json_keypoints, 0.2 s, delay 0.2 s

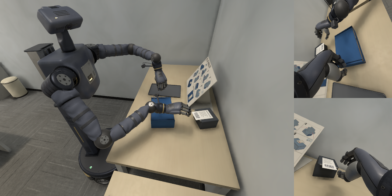R 709 -143 135, 72 10 -69, 69 -22 69, 29, tips 14 25 124, 21 69 125, 4 69 125, -13 70 121, -28 71 109. L 557 108 153, -1 18 -98, -30 94 17, 6, tips 16 -39 122, 21 -58 124, 4 -61 124, -12 -62 122, -27 -65 109. Base. Camera 513 -735 721, -5 79 -62, 100 2 -6
{"right": {"points": [622.7, -154.3, 217.0, 692.6, -137.4, 117.9, 726.1, -148.3, 151.6], "thumb": [14.5, 25.0, 124.1], "index": [21.2, 68.5, 125.5], "middle": [3.9, 68.9, 124.8], "ring": [-12.5, 69.7, 121.4], "little": [-27.6, 71.3, 108.9]}, "left": {"points": [557.5, 86.1, 270.6, 552.9, 119.8, 154.8, 560.9, 95.3, 150.3], "thumb": [15.6, -38.8, 121.9], "index": [20.5, -58.3, 124.0], "middle": [4.1, -61.5, 124.1], "ring": [-12.4, -62.4, 121.6], "little": [-27.5, -65.0, 109.3]}, "base": [0.0, 0.0, 0.000]}

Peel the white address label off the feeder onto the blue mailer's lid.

{"right": {"points": [670.5, -119.3, 191.3, 740.1, -120.4, 90.5, 773.9, -120.5, 125.7], "thumb": [14.6, 24.8, 124.1], "index": [21.2, 68.6, 125.4], "middle": [3.9, 69.0, 124.8], "ring": [-12.5, 69.9, 121.4], "little": [-27.6, 71.4, 108.9]}, "left": {"points": [556.9, 85.9, 270.5, 550.9, 124.3, 155.5, 561.8, 90.7, 149.3], "thumb": [14.8, -31.0, 123.8], "index": [20.5, -61.6, 125.2], "middle": [4.1, -62.6, 125.2], "ring": [-12.5, -62.3, 121.6], "little": [-27.5, -64.9, 109.3]}, "base": [0.1, 0.0, 0.000]}
